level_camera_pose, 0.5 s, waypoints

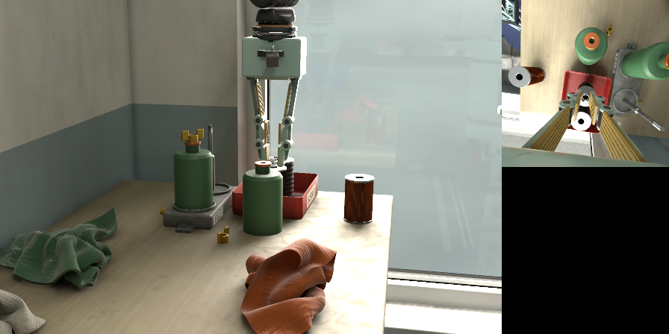R 47 312 1375, 0 100 0, -97 0 23, 21. Base. Camera 436, 0 24 97, 100 0 0
R512578594500600500403500523021 B500500500

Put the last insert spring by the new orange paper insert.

R526569588500600499403500523017
